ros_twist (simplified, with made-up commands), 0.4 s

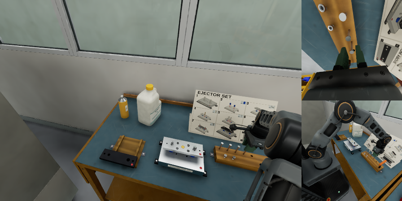R 506 -235 102, 0 0 -100, 100 -9 0, 23. Base. Camera 26 181 687, 79 14 -59, 17 -99 0

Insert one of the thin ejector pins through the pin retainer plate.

twist: {linear: {x: -0.002, y: 0.001, z: -0.009}, angular: {x: 0.00, y: 0.00, z: 0.00}}
gripper: {position: 0.007}
cmd_vel: {linear: {x: 0.000, y: 0.000}, angular: {z: 0.000}}
